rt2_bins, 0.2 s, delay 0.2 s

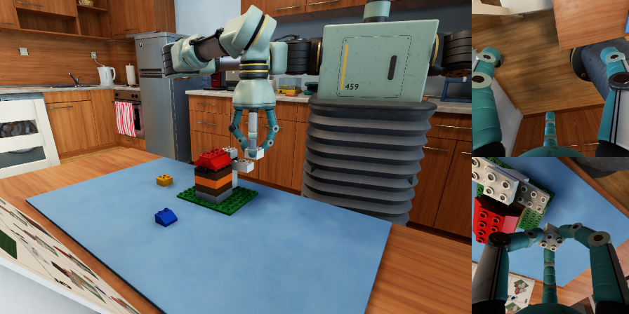R 407 -247 890, 1 3 -100, 26 96 3, 27, tips 0 -19 144, 20 10 145, -21 10 145. L 496 301 1010, 0 0 -100, 0 -100 0, 142, tips 0 82 147, 71 -41 147, -71 -41 147. Base. Camera 945 -98 1050, -90 -32 -31, -34 94 0

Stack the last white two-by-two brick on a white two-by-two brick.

0 117 110 129 130 127 130 233 128 128 128 128 128 128 128 128 128 128 128 128 128 128 128 0 128 128 128 128 128 128 128 128 128 128 128 128
